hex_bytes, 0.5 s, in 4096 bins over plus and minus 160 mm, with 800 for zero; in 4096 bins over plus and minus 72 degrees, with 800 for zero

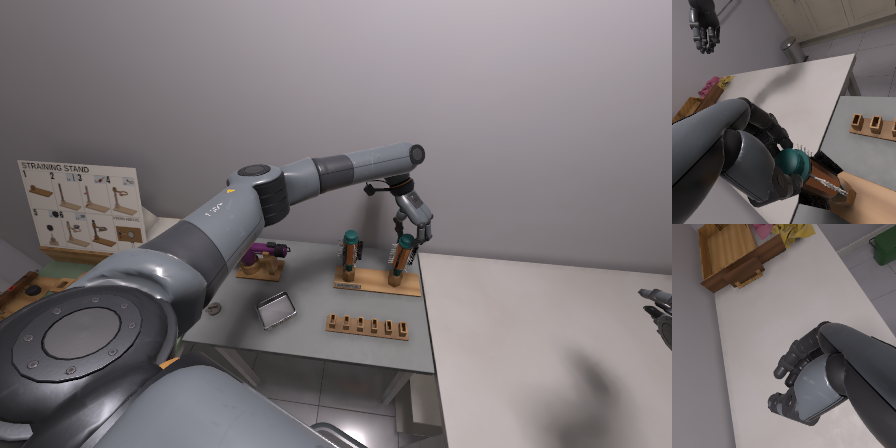R 588 415 213, 8 54 84, 69 58 -43, 17, tips 17 30 124, 25 64 124, 6 63 124, -13 40 66. L 205 512 462, 1 100 0, -71 1 70, 29, tips 18 -24 123, 26 -70 124, 6 -70 125, -13 -42 57. Base. Camera 755, 0 70 71, 100 0 0

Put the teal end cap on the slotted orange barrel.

800800800800800800D1B8008008008008008008008008008008008008168027FA8018044DD9157FE88780580F78980280078E8017FD803821800800800
